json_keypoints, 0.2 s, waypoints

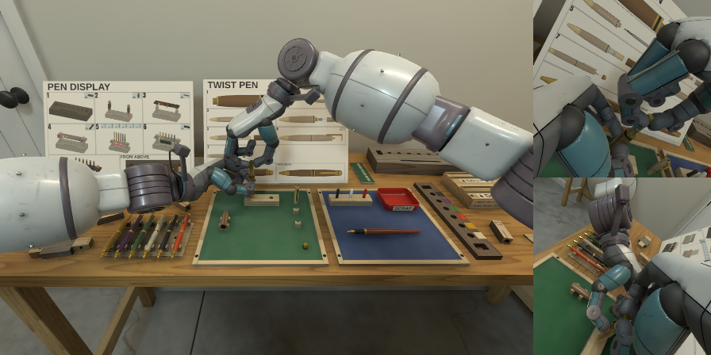R 809 40 107, -1 -1 -100, -11 99 -1, 0, tips 25 43 132, 28 70 134, 9 54 90. L 809 33 55, 8 -91 -40, -99 -13 10, 1, tips 24 -42 133, 27 -71 136, 9 -56 79. Base. Head 0 32. Camera 269 1 420, 84 0 -54, 0 -100 0
{"right": {"points": [809.9, 41.1, 227.3, 810.1, 30.3, 107.3, 807.9, 50.2, 107.2], "thumb": [24.5, 43.4, 132.2], "index": [28.0, 69.6, 134.5], "middle": [8.6, 54.0, 89.9]}, "left": {"points": [800.0, 142.9, 103.4, 799.2, 32.1, 56.3, 819.5, 34.7, 54.3], "thumb": [24.0, -42.4, 133.3], "index": [27.0, -70.8, 135.6], "middle": [8.5, -56.0, 78.9]}, "base": [0.0, 0.0, 0.000], "head": [0.003, 0.564]}

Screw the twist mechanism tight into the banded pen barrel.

{"right": {"points": [808.7, 39.0, 228.4, 803.4, 29.4, 108.4, 813.8, 47.3, 108.3], "thumb": [25.4, 52.5, 129.2], "index": [29.3, 62.1, 130.5], "middle": [8.7, 54.0, 83.6]}, "left": {"points": [798.4, 143.7, 103.9, 797.6, 33.0, 56.4, 817.3, 35.6, 54.3], "thumb": [28.4, -60.4, 125.3], "index": [32.0, -50.7, 121.4], "middle": [8.5, -55.6, 79.5]}, "base": [-0.2, -0.6, 0.000], "head": [-0.001, 0.576]}
